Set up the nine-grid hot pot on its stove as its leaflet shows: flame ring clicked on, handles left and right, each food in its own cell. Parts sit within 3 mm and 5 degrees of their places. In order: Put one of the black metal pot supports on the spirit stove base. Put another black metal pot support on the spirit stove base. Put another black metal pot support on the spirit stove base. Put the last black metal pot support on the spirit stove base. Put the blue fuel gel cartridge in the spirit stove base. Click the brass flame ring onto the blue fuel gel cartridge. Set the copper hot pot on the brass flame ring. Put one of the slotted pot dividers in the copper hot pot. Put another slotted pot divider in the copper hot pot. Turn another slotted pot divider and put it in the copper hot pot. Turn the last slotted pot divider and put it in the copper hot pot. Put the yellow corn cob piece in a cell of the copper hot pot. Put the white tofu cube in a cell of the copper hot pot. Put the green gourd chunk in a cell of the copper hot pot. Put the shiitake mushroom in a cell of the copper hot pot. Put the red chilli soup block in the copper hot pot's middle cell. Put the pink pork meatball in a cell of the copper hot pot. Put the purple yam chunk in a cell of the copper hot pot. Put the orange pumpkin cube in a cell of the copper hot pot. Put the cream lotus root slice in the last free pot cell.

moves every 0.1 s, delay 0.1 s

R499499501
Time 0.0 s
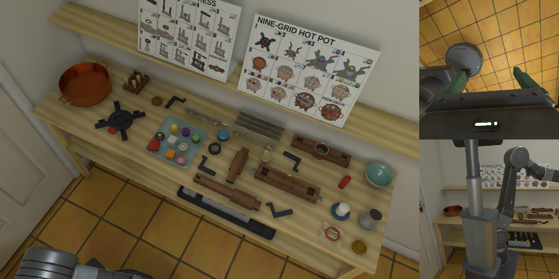C558 R510754252500600500576500435110e426666279

B502498501
B507493504
B514486507
B521478511
B528472514
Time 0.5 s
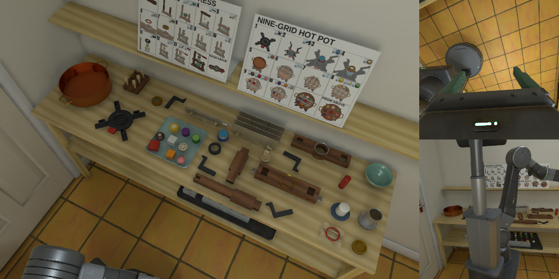C558 R517754255500600500577500436110e433666280

B534466517
B539461520
B542457523
B545455524
B548453525
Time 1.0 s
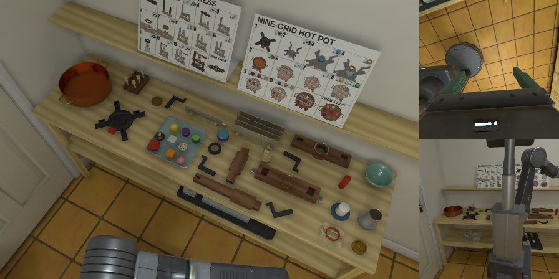C558 R548754268500600500582500442110e462666286

B549452525
B549452525
B547453524
B545455523
B542459522
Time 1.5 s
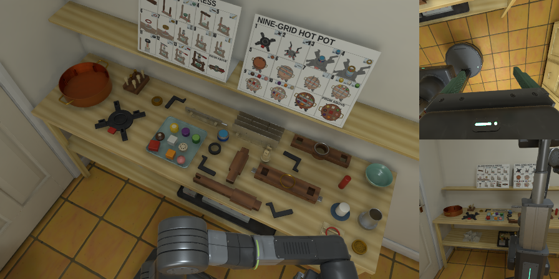C558 R584754286500600500587500450110e497666296

B537463520
B532468517
B526474513
B519480510
B512487507
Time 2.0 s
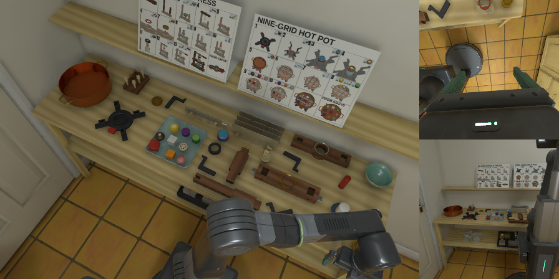C558 R606754300500600500590500456110e517666304

hold
hold
hold
hold
hold
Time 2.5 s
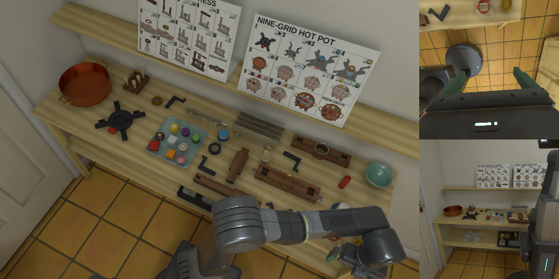C558 R607754300500600500590500456110e519666305

hold
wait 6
R498499501
hold
hold
hold
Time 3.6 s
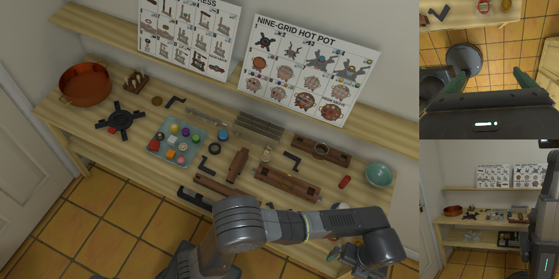C558 R607754301500600500590500456110e519666305

R505505511502506501460
R511512524504513503460
R518520538506519505460
R521525547508524506500
R522529554508526508500
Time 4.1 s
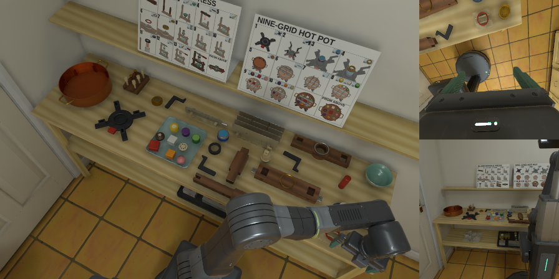C558 R614762315494599509574510434089e531670309

R520530558508527510460
R517532560507527512472
R514532560506526513500
R511533560504525513500
R508533560503524514500
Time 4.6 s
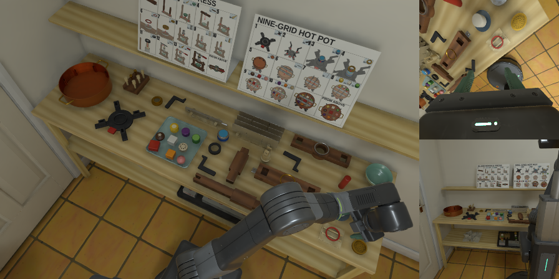C558 R623779347480595525530530410070e552681321

R504533560502523515500
R502534559502521516500
R498534559501520517500
R495535559499519517500
R492535558498517517500
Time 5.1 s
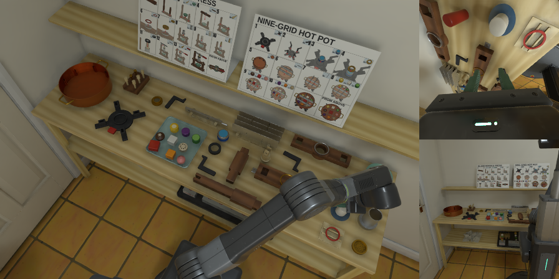C558 R623798379464586535484532407042e567699337

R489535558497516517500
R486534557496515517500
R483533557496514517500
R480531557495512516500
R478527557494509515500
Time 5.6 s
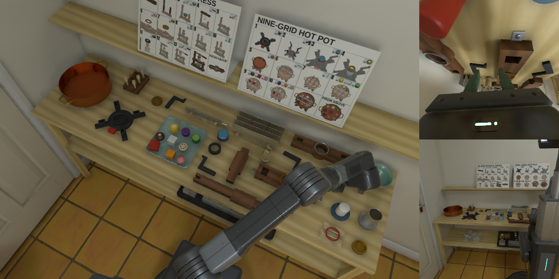C558 R616817410448576540453513413042e574721354

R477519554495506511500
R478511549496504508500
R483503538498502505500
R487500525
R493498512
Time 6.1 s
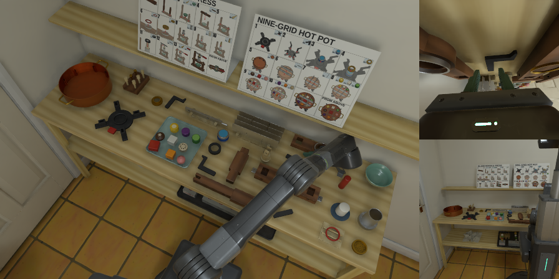C558 R606823433440571538446500416042e572734367

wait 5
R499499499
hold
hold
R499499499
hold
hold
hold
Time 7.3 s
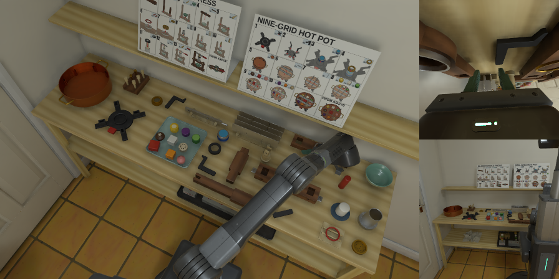C558 R606823434441571538446500416042e572734368

R504499491
R509499482500501500500
R513498474
R513498472
R511499476
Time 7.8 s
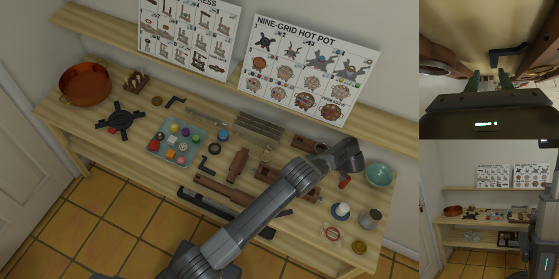C558 R611823424441571539445500416042e575732363

R508499484
R504499492499500500500
hold
R499500499500500500500
hold
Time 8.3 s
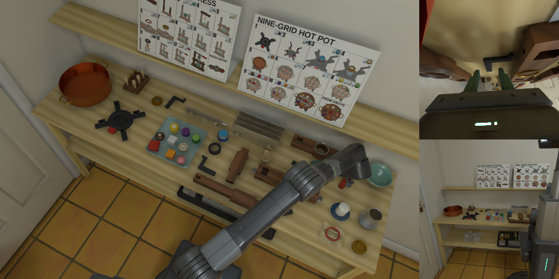C558 R614823420441571539445500416042e576732360

hold
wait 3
R493505505
R488511509500501500500
R486513510
R489510507
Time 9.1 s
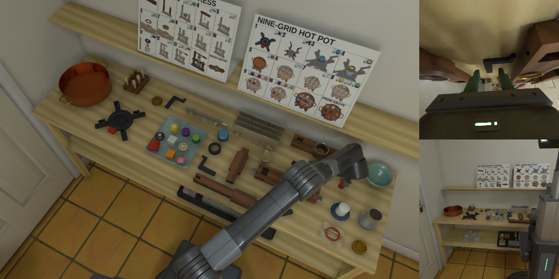C558 R611826422441571539445500417042e575733363

R494505503
R498501500
hold
R499499499500500500460
R499499500500500500460
R499499500500500500460
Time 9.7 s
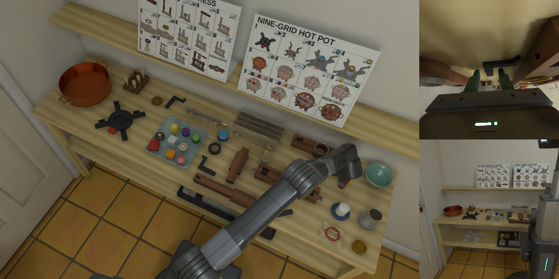C558 R609828424441571539445500417042e575733363

R498499500500500500468
hold
hold
R499499499
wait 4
R499492500
R500484500
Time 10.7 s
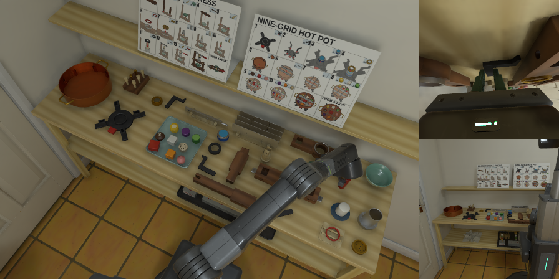C558 R609828424441571539445500417019e575733363

R504480503501504499500
R510481504502509499500
R517482498502514500500
R521481489501516501500
R516479477500512501500
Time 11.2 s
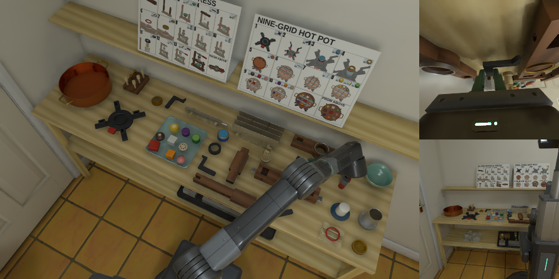C558 R614819424448570549432501426019e575725358

R508475471499505500500
R495466475498497500500
R483459484498491500500
R474457495499487500500
R470460503500486500500
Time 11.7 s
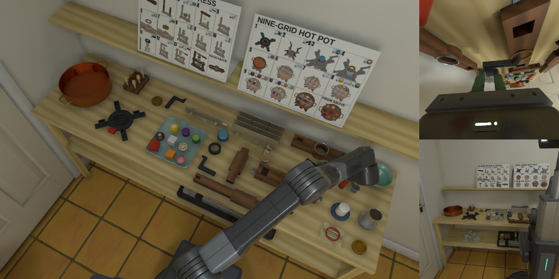C558 R614802412448571547433500426019e570711351

R474469506500488500500
R481479505500492500500
R490490503
R496496501
hold
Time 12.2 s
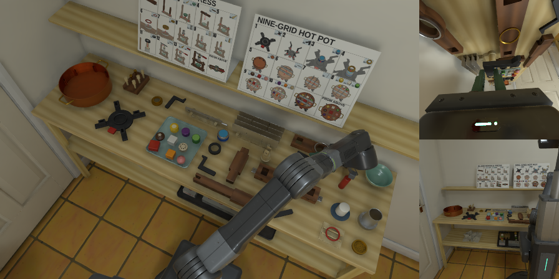C558 R604791415441571539444500417019e564706352

hold
R498499499500499500500
B500504500
B500511500
B500519500
B500527500
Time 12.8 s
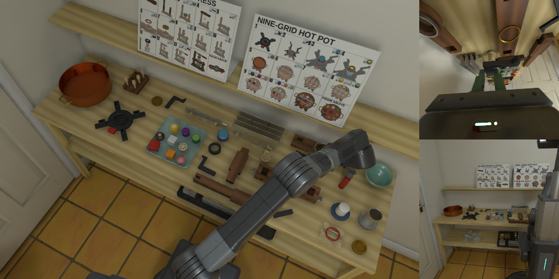C558 R600791416441571539445500417019e560706355

B500534500
B500540500
B500546501
B500553501
B500558500
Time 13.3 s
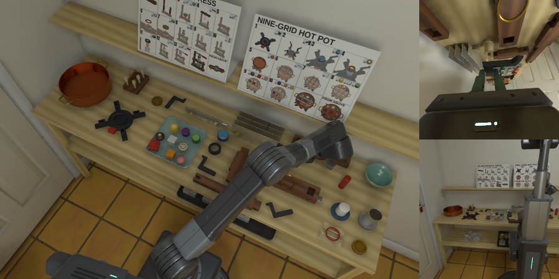C558 R580791427441571539445500416019e540706365

B499562500
B499565500
R499498499 B500569500
B500571500
B500572501
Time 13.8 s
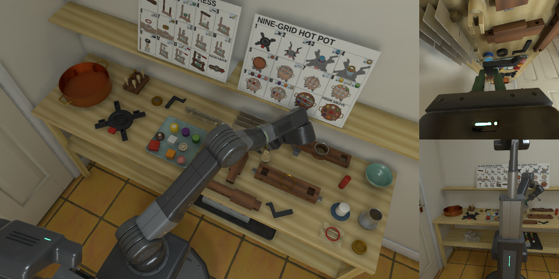C558 R547791442441571539445500416019e508706380

B500572501
B500571500
B500569500
B499567501
B499565501
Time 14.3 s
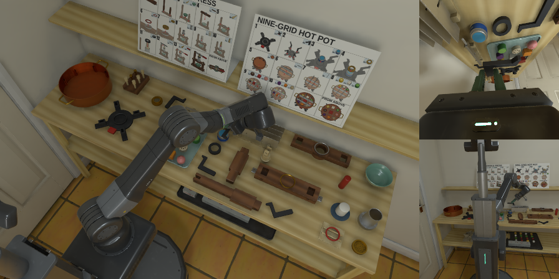C558 R513791459441571538445500416019e474706397

B500561500
B500556500
B500550500
B500544500
B500538500
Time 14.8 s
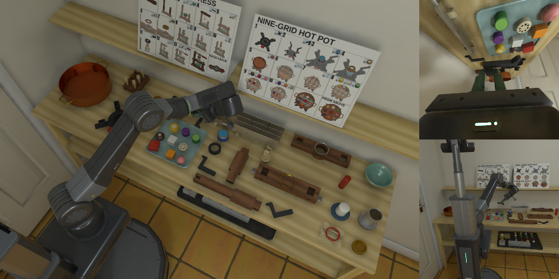C558 R487791472441571538445500416019e447706410

B500531500
B500523500
B500516500
B500508500
hold
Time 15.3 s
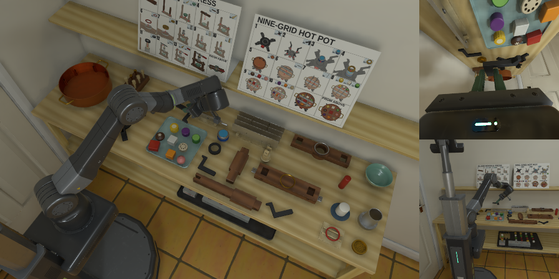C558 R476791477441571538445500416019e437706415

hold
hold
hold
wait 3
R498499500
hold
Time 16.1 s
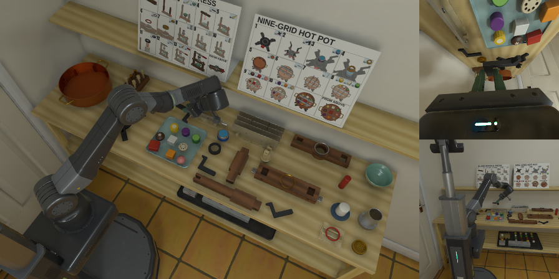C558 R477791477441571538445500416019e437706415

R498498500
hold
hold
R498489497
R498478494499500500500
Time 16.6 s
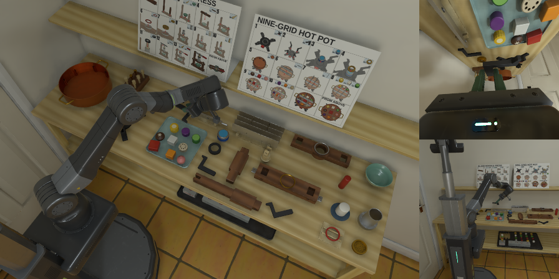C558 R476791477441571538445500416019e437705414

R494473487497499498500
R487477483494498495500
R472492487490495488500
R459509493487491481500
R451525496485488475500
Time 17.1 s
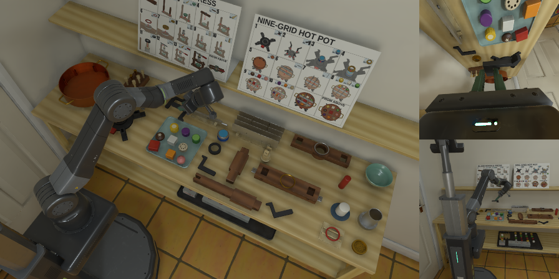C558 R468783471449582527449497414019e422692412

R450533495485485472500
R452533493485482470500
R454527490486481470500
R455520489487479469500
R456513490489478469500
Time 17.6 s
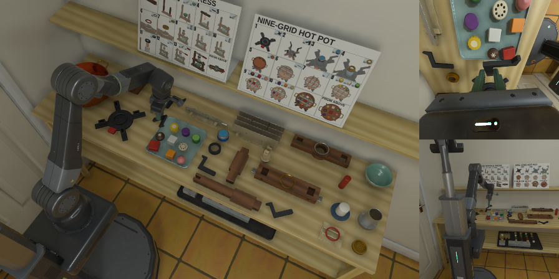C558 R443798467496600494475493403019e394681417

R456507494492479470500
R455502497496479471500
R453499500500480473500
R452498503504481476500
R452502505508482480500
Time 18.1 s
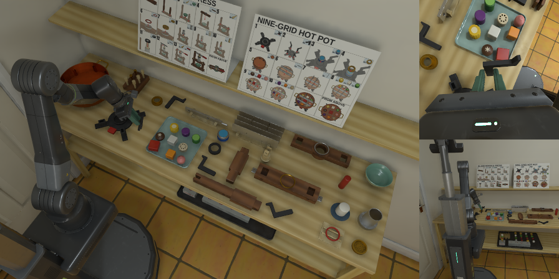C558 R419801465551586495509489401019e371677417

R454506505510484484500
R462512503509487490500
R473516502507491494500
R486516501505495498500
R495513500
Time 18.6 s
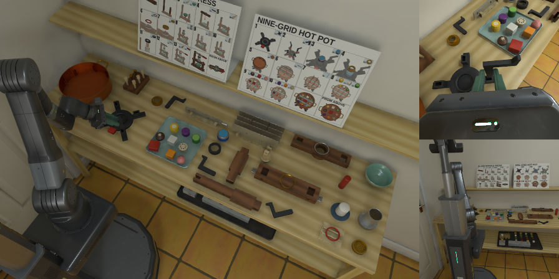C558 R398807467567571521531499405019e360681423

R501507499
hold
R501499499500500499500
hold
hold
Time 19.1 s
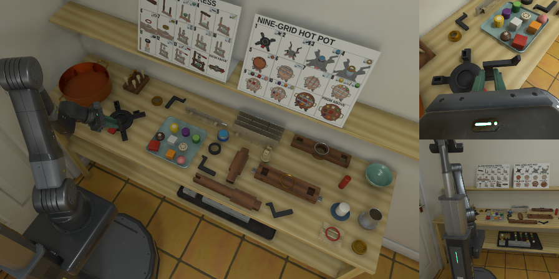C558 R398810467567571522532500405019e361682425

hold
hold
R501499499
R502499499
R502499499
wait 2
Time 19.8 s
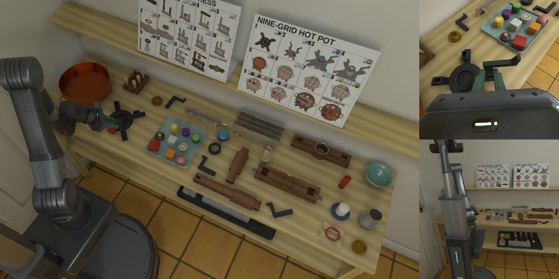C558 R398810467567571522532500405019e361682425

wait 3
R500499500
R499500500
R499502499
R500502499
R501503499
R500503499
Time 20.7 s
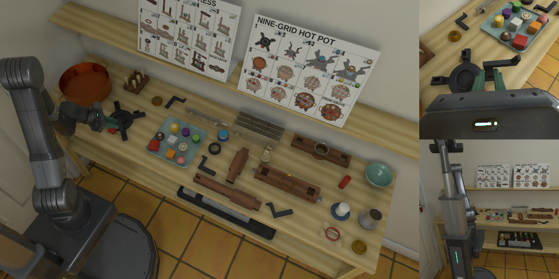C558 R398810468567571522532500405019e361683426

R500503499
hold
hold
R501497499
R501493499
R501493499
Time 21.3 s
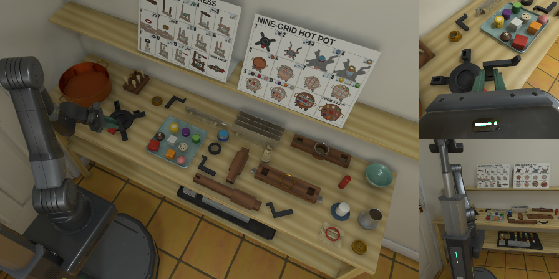C558 R398810468567571522532500405019e361682425

R500497499
R500500499
R500501499
hold
hold
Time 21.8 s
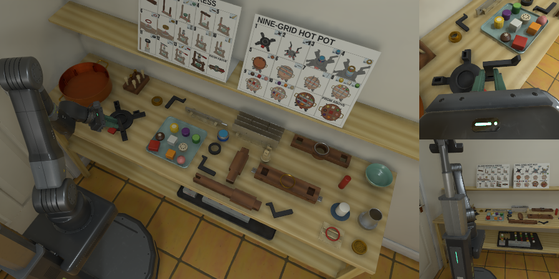C558 R398809468567571522532500405019e361682425

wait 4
R500500499
R501502499
R501503499
R500502499
R500502499
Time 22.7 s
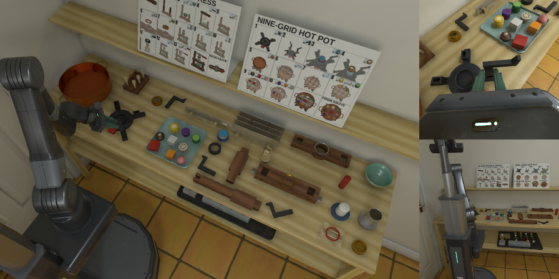C558 R398810468567571522532500405019e361683426

R500503499
hold
hold
R501498500
R501493499
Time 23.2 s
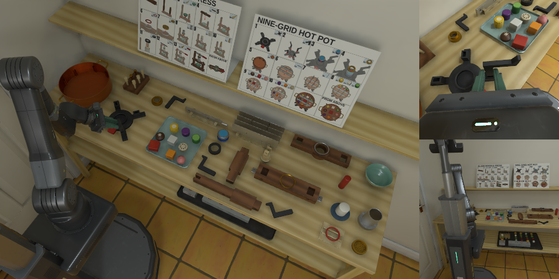C558 R398810468567571522532500405019e361683426

R501493499
R500497499
R500501500
hold
R500500499
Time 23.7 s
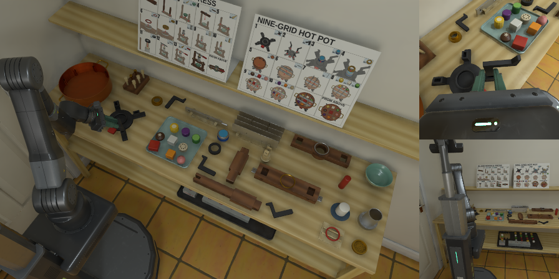C558 R398809468567571522532500405019e361682425

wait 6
R500500498
R499501498
R499502499
R500502499
R500502499
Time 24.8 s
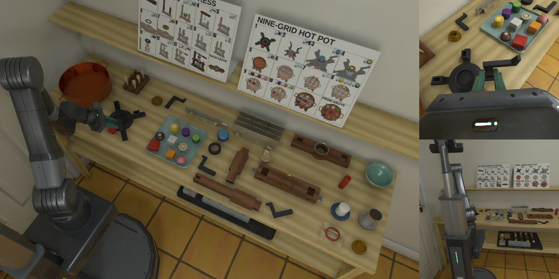C558 R398810468567571522532500405019e361683426

R500503499
hold
hold
hold
R501504499
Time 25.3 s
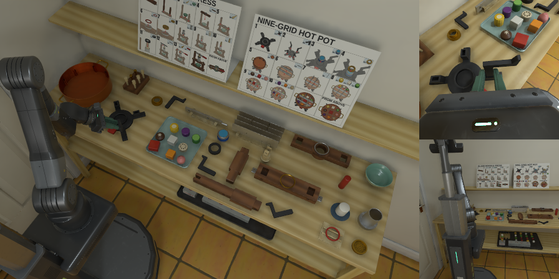C558 R398812468567571522532500405019e361684427

R501510499
R501512499
R501510499
R501505499
hold
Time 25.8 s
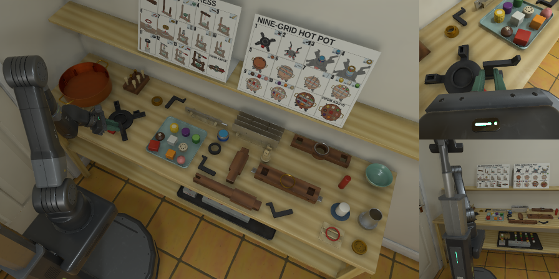C558 R398816467567571522532500405019e361687431

hold
R501500499500500500517
hold
hold
hold
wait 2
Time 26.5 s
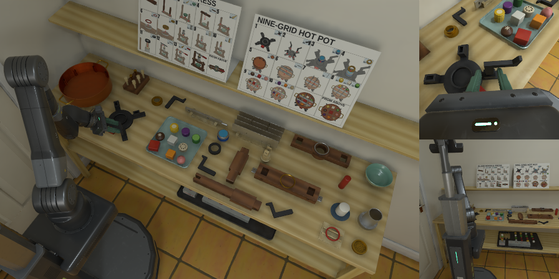C558 R398817467567571522532500405036e361688432

hold
hold
R492491496
R483483495500500500506
R481476499498498501500
R487474507496495503500
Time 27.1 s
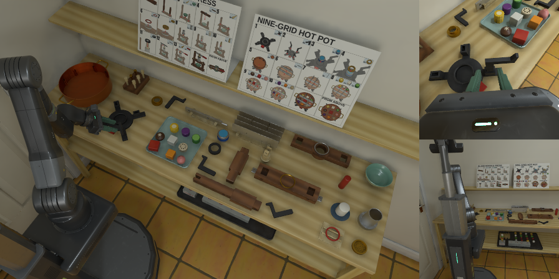C558 R393810467566571522533499406036e357683425

R504476522492492504500
R522482535488489505500
R536496542487487508500
R542508542487486510500
R547515540489486510500
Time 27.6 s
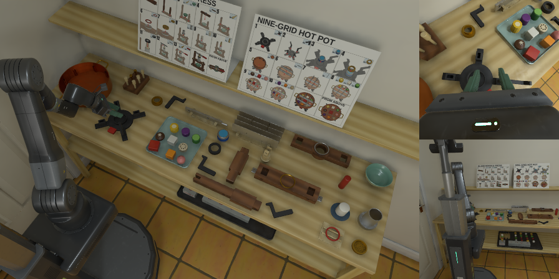C558 R404805485552583519552486416042e367681423

R549517539493487509500
R552517536496488509500
R553518534498489509500
R554518532501490508500
R555519531504491507500
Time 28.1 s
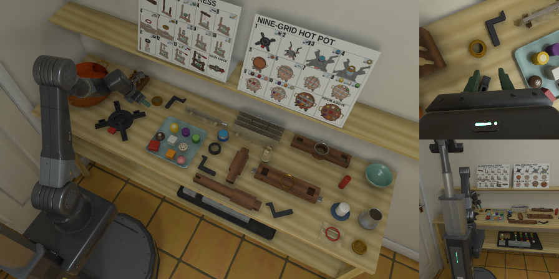C558 R432815505532592522571491430042e385693436

R555519531505491507500
R552519530504490507500
R539518523499489507500
R522515515493488507500
R507507505491489505500
